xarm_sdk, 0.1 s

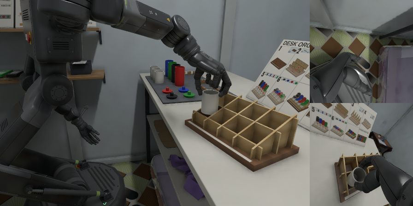R 323 -591 888, 14 3 -99, 60 -80 6, 48, tips 15 16 124, 24 78 125, 7 78 126, -10 43 56, -22 42 51. L 218 192 410, 46 -74 -48, -18 -61 77, 96, tips 15 12 123, 21 -106 124, 4 -106 125, -13 -107 122, -28 -104 102. Base. Camera -211 -1009 1091, 56 75 -34, 80 -60 -1
right.set_servo_cartesian([323.4, -591.3, 888.0, 176.7, -7.6, 37.3])
right.set_gripper_position(423)
right.move_thumb(15.2, 15.6, 124.3)
right.move_index(24.3, 78.4, 125.2)
right.move_middle(6.7, 78.2, 125.6)
right.move_ring(-10.3, 42.7, 55.8)
right.move_little(-21.7, 41.6, 51.0)
left.set_servo_cartesian([218.3, 192.2, 410.0, 122.2, -24.7, 17.0])
left.set_gripper_position(850)
left.move_thumb(15.1, 12.0, 123.1)
left.move_index(21.1, -105.7, 124.2)
left.move_middle(4.0, -106.2, 125.3)
left.move_ring(-12.5, -106.9, 121.5)
left.move_little(-28.1, -104.4, 102.2)
base.move(0.0, 0.0, 0.0)

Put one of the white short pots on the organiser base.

right.set_servo_cartesian([323.4, -591.8, 867.1, 176.6, -7.6, 37.3])
right.set_gripper_position(291)
right.move_thumb(15.9, 26.7, 122.6)
right.move_index(23.6, 72.4, 124.5)
right.move_middle(6.6, 73.0, 124.7)
right.move_ring(-10.7, 42.2, 56.2)
right.move_little(-21.3, 41.6, 51.0)
left.move_thumb(15.0, 11.9, 123.1)
left.move_index(21.1, -105.6, 124.3)
base.move(0.1, -0.2, 0.0)
